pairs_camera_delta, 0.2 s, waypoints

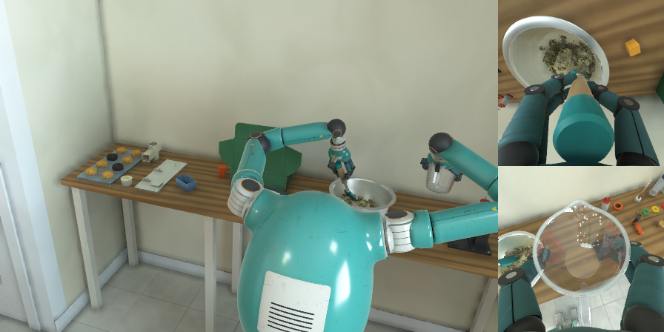R 696 20 1582, 38 38 84, 82 28 -50, 94, tips 0 -56 146, 12 57 147, -12 54 147. L 379 37 1785, 23 76 61, -81 -21 55, 11, tips 0 14 144, 12 -14 147, -12 -14 146. Base. Camera 1027, 3 -89 -45

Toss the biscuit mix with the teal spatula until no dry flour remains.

R: position x=+0 y=-1 z=-1 grip=-15 thumb thumb_x=+0 thumb_y=+36 thumb_z=-4 index index_x=+0 index_y=-29 index_z=-1 middle middle_x=+0 middle_y=-29 middle_z=-2 | L: position x=+19 y=+12 z=-22 rotation rx=-0.4 ry=-0.2 rz=+0.9 grip=-11 thumb thumb_x=+0 thumb_y=-30 thumb_z=-18 index index_x=+0 index_y=+27 index_z=-15 middle middle_x=+0 middle_y=+23 middle_z=-10 | base forward=+0 left=+0 turn_left=+0.0
